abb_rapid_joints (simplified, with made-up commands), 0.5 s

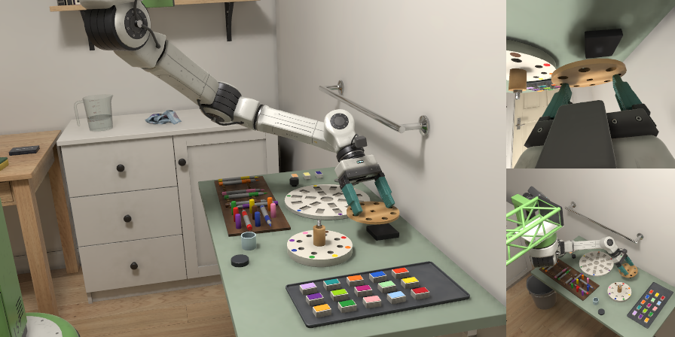R joints -45 52 91 68 -98 -52 -109, 875 -144 843, 14 -69 -71, 98 20 1, 80. Torso joints 488. Base. Camera 402 -1222 1334, 16 93 -32, 98 -19 -5
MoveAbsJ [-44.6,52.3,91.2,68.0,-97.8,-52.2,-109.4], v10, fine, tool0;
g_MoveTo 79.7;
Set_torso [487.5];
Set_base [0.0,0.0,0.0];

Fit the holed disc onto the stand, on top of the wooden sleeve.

MoveAbsJ [-58.7,54.0,102.7,97.6,-83.3,-48.5,-134.1], v300, fine, tool0;
g_MoveTo 69.7;
Set_base [0.3,-0.2,0.0];
